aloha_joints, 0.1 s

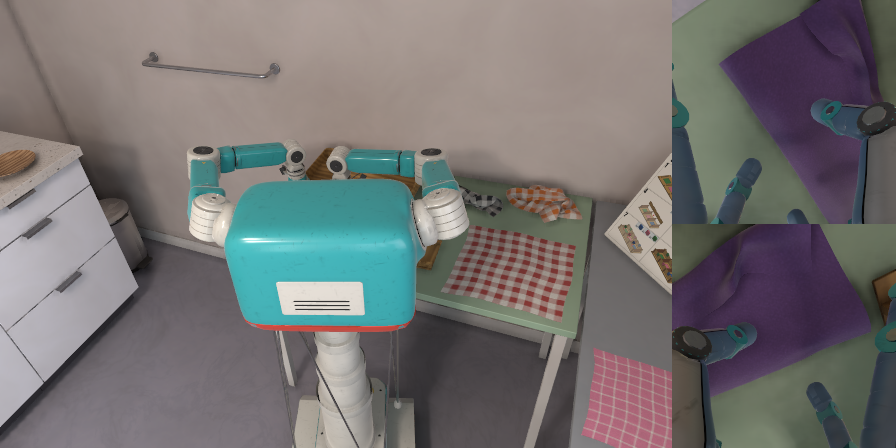R joints 79 17 -74 79 78 -86 -103, 447 4 47, 0 0 -100, -100 2 0, 56, tips 0 -35 123, 92 0 112, 0 35 123, -92 0 112. L joints 79 41 -81 87 87 -78 -120, 498 157 50, -1 0 -100, 100 -2 -1, 55, tips 0 34 123, 94 0 110, 0 -34 123, -94 0 111. Torso joints 424. Base. Camera -897 -175 1095, 77 12 -62, 9 -99 -9
[1.376, 0.722, -1.414, 1.516, 1.513, -1.356, -2.096, 0.44, 0.000, 0.034, 0.123, 0.094, 0.000, 0.110, 0.000, -0.034, 0.123, -0.094, 0.000, 0.111, 1.372, 0.303, -1.296, 1.385, 1.363, -1.503, -1.789, 0.44, 0.000, -0.035, 0.123, 0.092, 0.000, 0.112, 0.000, 0.035, 0.123, -0.092, 0.000, 0.112, 0.424, 0.000, 0.000, 0.000]

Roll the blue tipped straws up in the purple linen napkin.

[1.371, 0.721, -1.416, 1.516, 1.509, -1.353, -2.095, 0.44, 0.000, 0.035, 0.123, 0.097, 0.000, 0.107, 0.000, -0.035, 0.123, -0.097, 0.000, 0.108, 1.368, 0.301, -1.299, 1.384, 1.359, -1.500, -1.788, 0.45, 0.000, -0.034, 0.123, 0.096, 0.000, 0.108, 0.000, 0.035, 0.123, -0.096, 0.000, 0.108, 0.424, 0.000, 0.000, 0.000]
